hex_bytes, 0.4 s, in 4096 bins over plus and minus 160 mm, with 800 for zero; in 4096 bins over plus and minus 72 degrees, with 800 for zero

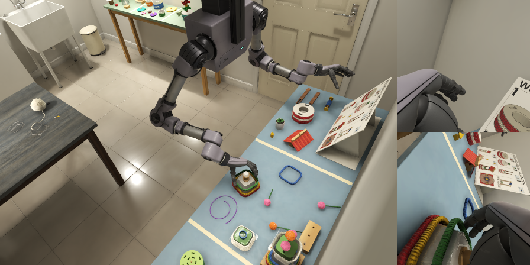R 83 1091 698, 32 78 -54, 88 -4 46, 95, tips 14 -12 123, 25 100 124, 5 96 125, -15 89 122, -37 89 109. L 672 959 1183, 59 51 -62, -79 22 -57, 96, tips 15 12 123, 26 -105 124, 5 -106 125, -16 -106 122, -40 -102 103. Base. Camera 1151, -9 73 68, 99 13 0

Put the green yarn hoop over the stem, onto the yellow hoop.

87F7F88A080080080029C800800800800800800800800800800800800800800800800800800800800800000800800800800800800800800800800800800800800800800800800
